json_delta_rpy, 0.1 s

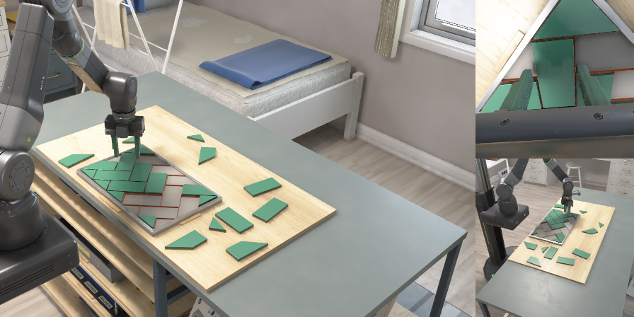R 489 142 56, 0 0 -100, 70 -72 0, 54. Base. Camera -312 -1179 970, 59 62 -52, 73 -68 3

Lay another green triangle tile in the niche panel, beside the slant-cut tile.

{"arm": {"position": {"x": 7.3, "y": 8.6, "z": 4.6}, "rotation": {"roll": 0.0, "pitch": 0.0, "yaw": -3.3}, "grip": 0.41}}
